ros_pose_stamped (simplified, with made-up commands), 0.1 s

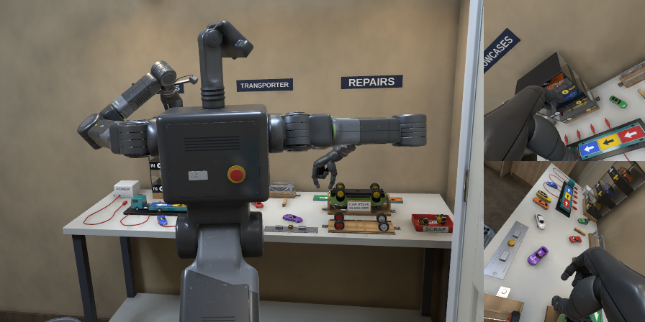R 378 -344 132, 0 0 -100, 37 93 0, 17, tips 15 24 125, 15 69 126, 6 43 74, -10 40 66, -22 39 60. L 475 194 365, 0 0 -100, -100 0 0, 96, tips 15 12 123, 21 -106 124, 4 -106 125, -13 -107 122, -28 -104 102. Base. Camera -1241 -144 669, 96 6 -26, 5 -100 -5
right_pose: {position: {x: 0.3775, y: -0.3437, z: 0.1324}, orientation: {x: 0.189, y: 0.982, z: 0.002, w: 0.001}}
right_gripper: {position: 0.0167}
right_thumb: {thumb_x: 0.0149, thumb_y: 0.0244, thumb_z: 0.1246}
right_index: {index_x: 0.0148, index_y: 0.0689, index_z: 0.1257}
right_middle: {middle_x: 0.0064, middle_y: 0.0433, middle_z: 0.0741}
right_ring: {ring_x: -0.0101, ring_y: 0.0405, ring_z: 0.0662}
right_little: {little_x: -0.0217, little_y: 0.0394, little_z: 0.0597}
left_pose: {position: {x: 0.4749, y: 0.1941, z: 0.3654}, orientation: {x: 0.707, y: -0.707, z: -0.002, w: 0.001}}
left_gripper: {position: 0.0960}
left_thumb: {thumb_x: 0.0151, thumb_y: 0.0120, thumb_z: 0.1231}
left_index: {index_x: 0.0211, index_y: -0.1057, index_z: 0.1242}
left_middle: {middle_x: 0.0040, middle_y: -0.1062, middle_z: 0.1253}
left_ring: {ring_x: -0.0125, ring_y: -0.1069, ring_z: 0.1215}
left_little: {little_x: -0.0281, little_y: -0.1044, little_z: 0.1022}
base: {forward: 0.0000, left: 0.0000, turn_left: 0.000}

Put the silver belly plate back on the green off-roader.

right_pose: {position: {x: 0.3666, y: -0.3337, z: 0.1293}, orientation: {x: 0.107, y: 0.994, z: 0.002, w: 0.001}}
right_gripper: {position: 0.0170}
right_thumb: {thumb_x: 0.0147, thumb_y: 0.0240, thumb_z: 0.1247}
right_index: {index_x: 0.0143, index_y: 0.0695, index_z: 0.1261}
right_middle: {middle_x: 0.0064, middle_y: 0.0432, middle_z: 0.0742}
right_ring: {ring_x: -0.0102, ring_y: 0.0405, ring_z: 0.0662}
right_little: {little_x: -0.0214, little_y: 0.0394, little_z: 0.0599}
base: {forward: -0.0002, left: 0.0001, turn_left: 0.000}
